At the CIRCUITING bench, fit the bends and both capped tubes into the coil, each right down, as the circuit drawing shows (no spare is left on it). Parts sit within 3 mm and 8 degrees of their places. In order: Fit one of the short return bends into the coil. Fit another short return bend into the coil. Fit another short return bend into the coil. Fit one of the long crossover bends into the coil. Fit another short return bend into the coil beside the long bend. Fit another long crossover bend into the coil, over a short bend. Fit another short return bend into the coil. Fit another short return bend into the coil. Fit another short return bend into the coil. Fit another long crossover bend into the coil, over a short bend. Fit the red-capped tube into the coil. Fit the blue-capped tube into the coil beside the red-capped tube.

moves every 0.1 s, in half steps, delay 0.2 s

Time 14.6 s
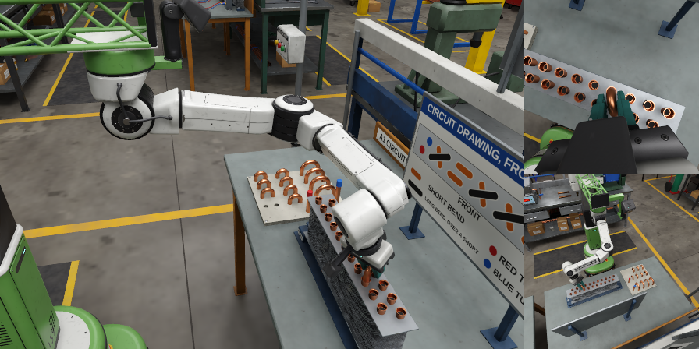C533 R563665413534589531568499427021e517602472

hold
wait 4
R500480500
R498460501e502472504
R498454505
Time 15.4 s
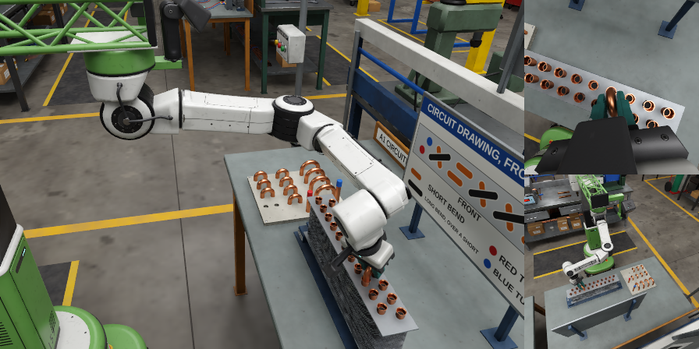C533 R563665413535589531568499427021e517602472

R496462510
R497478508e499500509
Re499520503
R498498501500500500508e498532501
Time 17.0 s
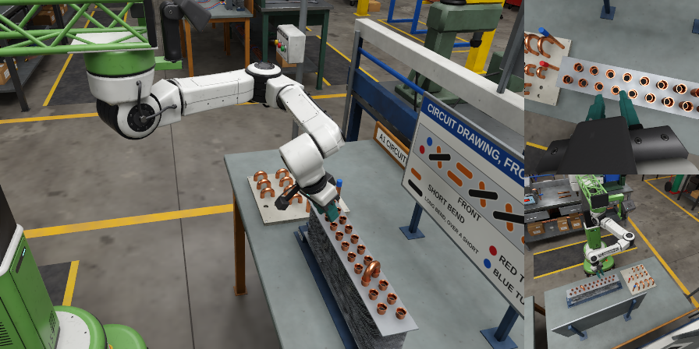C533 R542660457540588526556499417029e498597521

R453526598502514499500e381550587
R454528597500514500500e369546579
R455528599500512500500e358542569
R455530599500512500500e358526554
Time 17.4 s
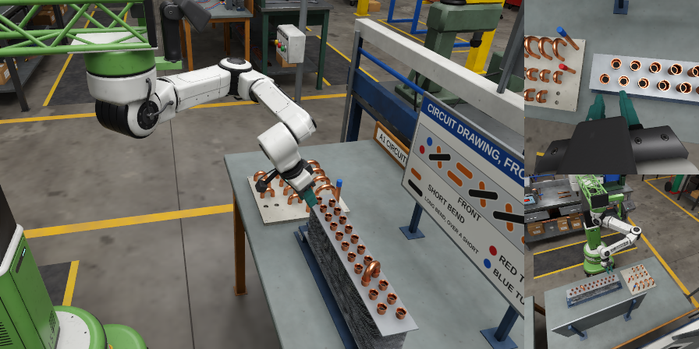C533 R532665478542588522548499412029e476602541

R455530599502514499500
R454532597502514499500e358512528
R456534597500514500500e358520514
R456536597500512500500e374502505
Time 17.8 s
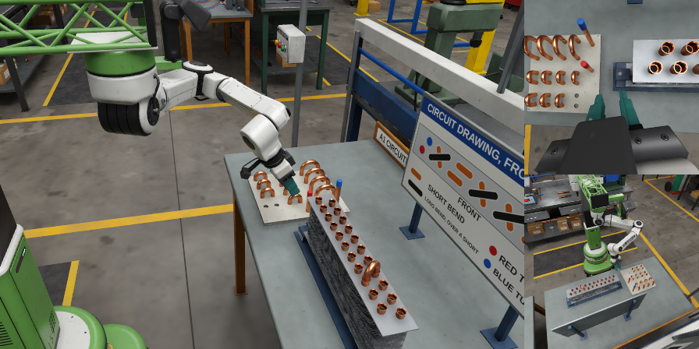C533 R522672499545587518539499408029e446607553

R458538596500512500500
R458542596500514500500
R462546594502512499500
R465550591502508499500e445484493
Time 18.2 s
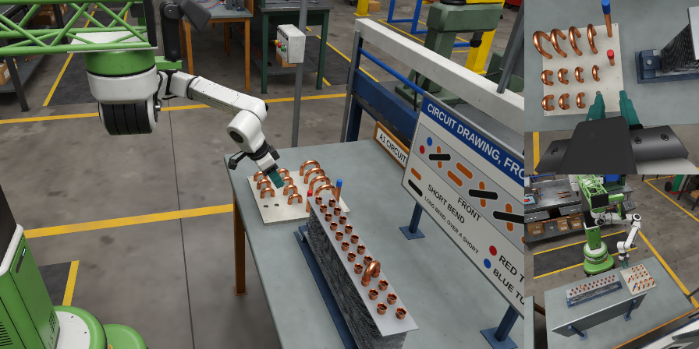C533 R513680520547587514530499405029e419608556

R473552574500506500500e467492494
R483550557
R492540534
R500528515
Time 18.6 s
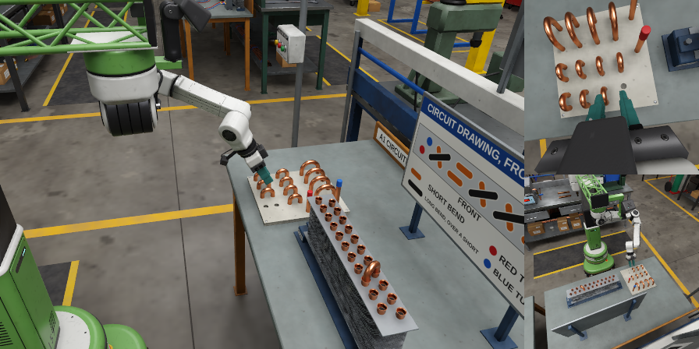C533 R506690539548587511523500403029e406605554

R502516504
R503508501
R502504499
hold
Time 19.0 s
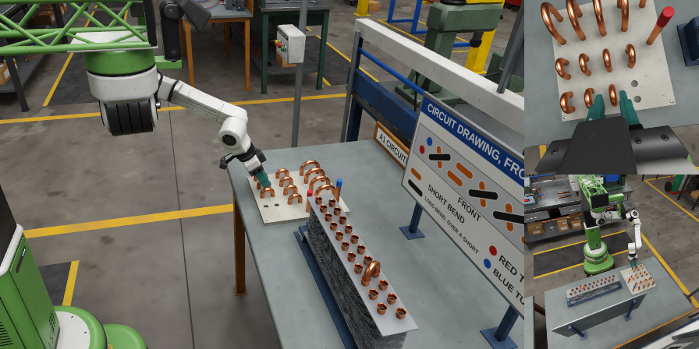C533 R505697544548587511523500403029e405608554

hold
R502512499
R506526500
R509536501
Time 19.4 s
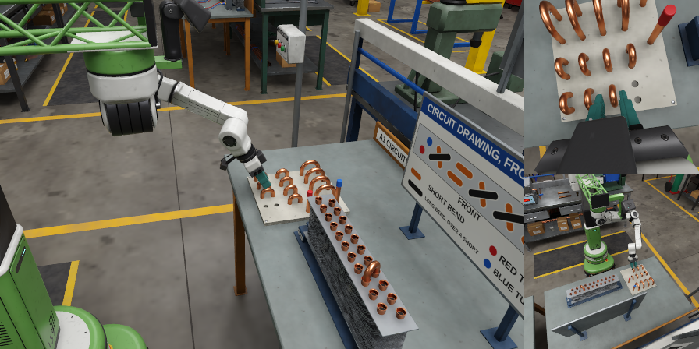C533 R505698544548587511523500403029e406609554

R510538502
R507530501
R504518500
R502508499
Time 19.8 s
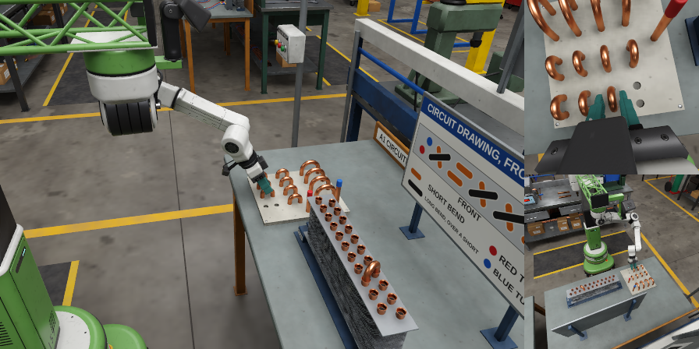C533 R507705544548587511523500403029e408614553

R502502499
hold
R500500500501500502471
hold
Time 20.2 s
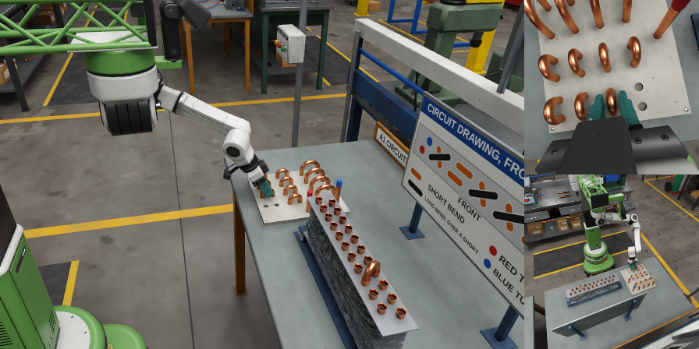C533 R508707544548587511523500403029e409616553

hold
R500498500
hold
hold
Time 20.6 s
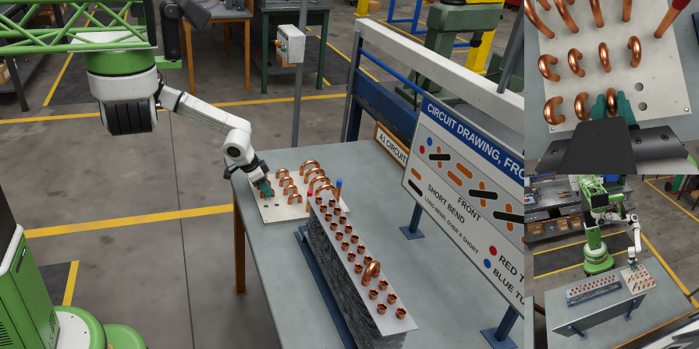C533 R508707544547588511523500403018e409616553

hold
hold
R500478500
R501452497e495464509
R503424492500502500500e496448510
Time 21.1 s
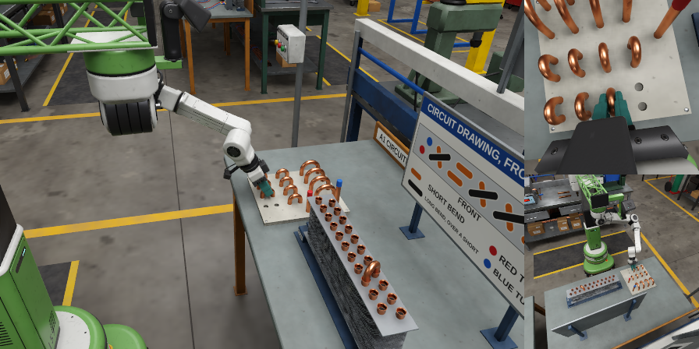C533 R508707544547588511523500403015e409616553

R507406480500504500500e498434512
R515398463500510500500e504440509
R523402447500516500500e504468505
R530412433500522500500e510498502
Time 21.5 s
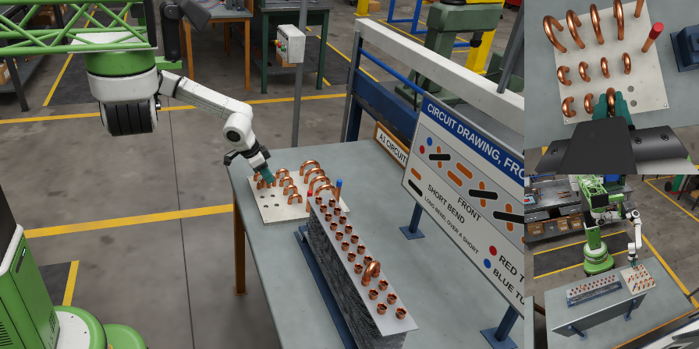C533 R509690541547587510521500402015e409606555

R534420422499528498500e522510501
R538430415499532498500e535524500
R538436410500532500500e548532501
R540442405500532500500e564528501
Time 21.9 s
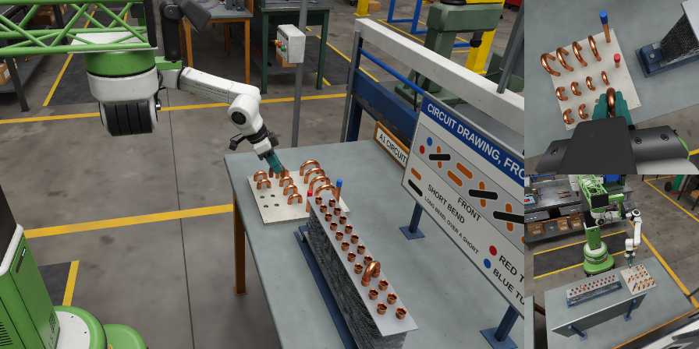C533 R516671526549587502503500400015e411602555

R541448402500532500500e579512501
R542452400500532500500e586516498
R541456398500534500500e593514493
R541460396500534500500e596498492
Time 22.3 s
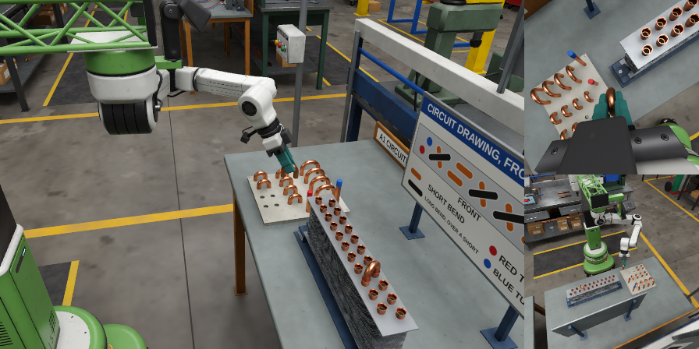C533 R524659506547588490479501402015e424607556

R543464397500532500500e601484488
R544468394499532498500e605482477
R544470394499532498500e606484468
R543474395500532500500e604486463
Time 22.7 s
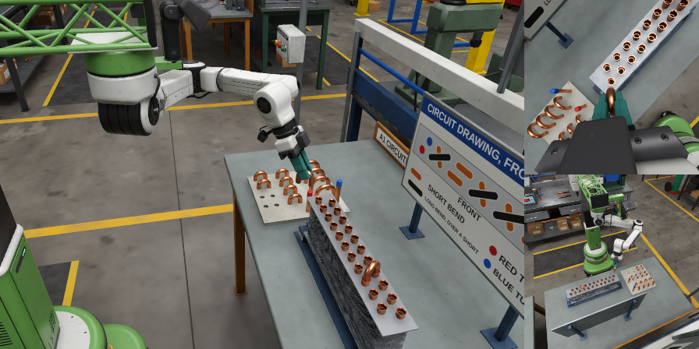C533 R533651483543588479456501410015e446607554

R543476395498532501500e602486455
R542480393498532501500e599492447
R542484393499532498500e594496441
R544486393499534498500e590492436
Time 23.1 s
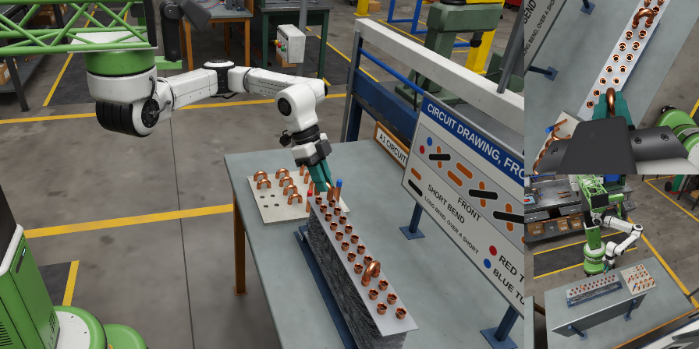C533 R542646461537588469436500423015e468603546

R544488393500534500500
R542490393500532500500
R542494393499532498500
R542500393499532498500e569506412
